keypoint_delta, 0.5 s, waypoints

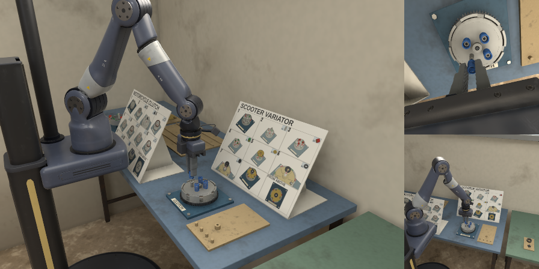R -48 529 1004, -1 100 0, 50 0 -86, 15. Base. Camera 639, -1 37 93, 100 2 0

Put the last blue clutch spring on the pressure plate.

R500508500502500495496500505 B500500500
